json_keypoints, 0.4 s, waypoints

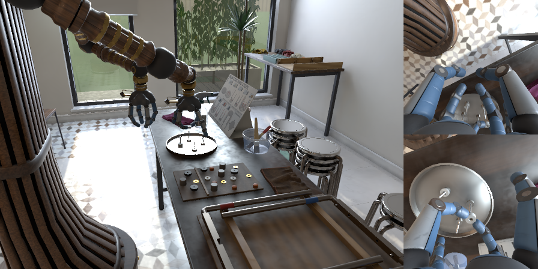R 624 232 81, 0 0 -100, 87 50 0, 20, tips 0 -19 162, 121 0 174, 0 20 162, -122 0 174. L 397 290 109, 0 0 -100, -26 97 0, 40, tips 0 30 179, 30 0 179, 0 -30 179, -30 0 179. Base. Camera 306 -1192 685, 24 88 -40, 97 -26 1
{"right": {"points": [623.9, 232.4, 200.9, 607.1, 222.5, 80.8, 641.4, 242.4, 80.9], "thumb": [0.0, -19.3, 162.3], "index": [121.1, -0.4, 174.0], "middle": [0.0, 20.0, 162.2], "ring": [-122.2, 0.1, 174.3]}, "left": {"points": [396.8, 289.6, 228.9, 388.8, 318.8, 108.9, 404.4, 260.3, 108.9], "thumb": [0.0, 30.4, 179.0], "index": [29.7, 0.0, 179.0], "middle": [0.0, -29.7, 179.0], "ring": [-30.0, 0.0, 179.0]}, "base": [0.0, 0.0, 0.000]}

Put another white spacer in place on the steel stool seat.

{"right": {"points": [622.7, 231.3, 190.7, 612.1, 224.8, 70.7, 634.2, 237.7, 70.7], "thumb": [0.0, -17.4, 160.3], "index": [121.2, -0.4, 173.9], "middle": [0.1, 15.2, 159.4], "ring": [-121.8, 0.1, 174.5]}, "left": {"points": [395.9, 288.8, 228.6, 388.8, 318.0, 108.5, 405.0, 259.7, 108.6], "thumb": [0.0, 30.1, 179.2], "index": [30.2, 0.0, 179.1], "middle": [0.0, -30.2, 179.0], "ring": [-30.4, 0.0, 179.1]}, "base": [-0.1, 0.1, 0.000]}
